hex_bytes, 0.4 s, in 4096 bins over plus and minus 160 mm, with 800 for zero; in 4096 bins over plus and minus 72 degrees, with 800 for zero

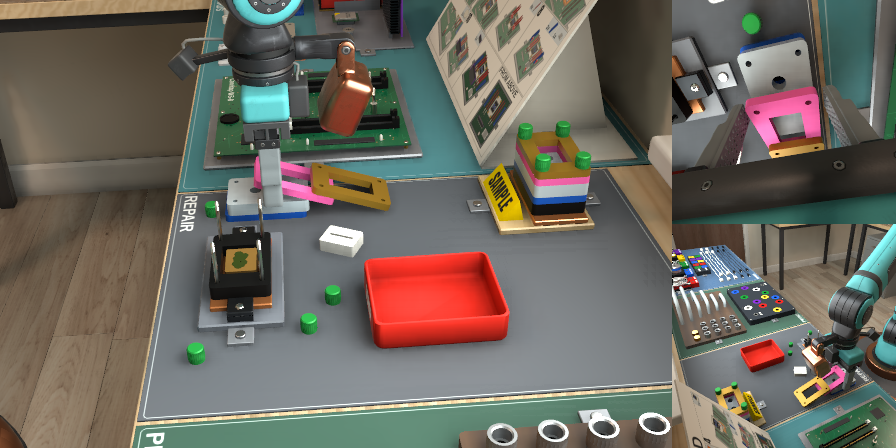R -85 467 818, 0 100 0, -8 0 100, 72. Camera 506, -2 55 84, 100 3 0

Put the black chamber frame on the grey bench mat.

8975DE5EC7FF7FB46358D
